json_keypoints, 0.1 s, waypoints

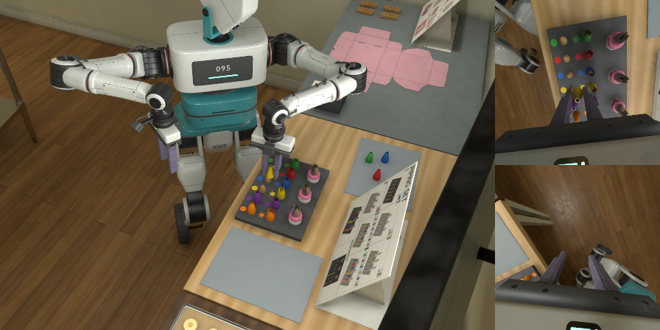R 381 -220 175, 0 0 -100, -94 -34 0, 57. L 427 104 105, 0 1 -100, 58 81 0, 27. Base. Camera 1446 -227 1223, -68 17 -71, 22 98 2
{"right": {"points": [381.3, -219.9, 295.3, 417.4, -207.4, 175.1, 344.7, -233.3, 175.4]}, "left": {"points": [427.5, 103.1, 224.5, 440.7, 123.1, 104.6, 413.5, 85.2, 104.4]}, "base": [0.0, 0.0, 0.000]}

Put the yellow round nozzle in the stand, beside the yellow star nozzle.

{"right": {"points": [381.7, -220.0, 295.6, 418.0, -206.6, 175.6, 345.4, -233.0, 175.6]}, "left": {"points": [425.1, 85.1, 203.6, 431.2, 93.0, 83.6, 419.5, 76.8, 83.6]}, "base": [-0.1, 0.1, 0.000]}
